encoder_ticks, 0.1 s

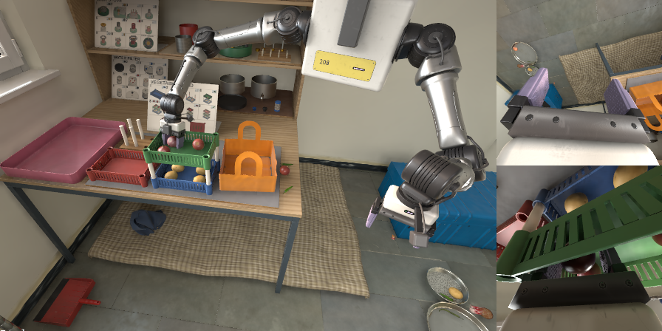R joints 34 75 -68 85 78 -45 3, 426 -564 181, 21 3 -98, -14 99 0, 60. L joints 39 31 -26 93 45 -115 26, 550 301 339, 0 0 -100, 0 -100 0, 94. Torso joints 534. Base. Camera 1043 178 813, -67 -38 -63, -52 85 4
2437,2898,1273,3010,2934,1540,2082,60,2491,2405,1750,3108,2559,741,2349,94,534,0,0,2048

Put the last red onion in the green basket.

2442,2922,1280,3040,2938,1522,2090,60,2490,2404,1750,3108,2559,741,2350,94,534,0,0,2048
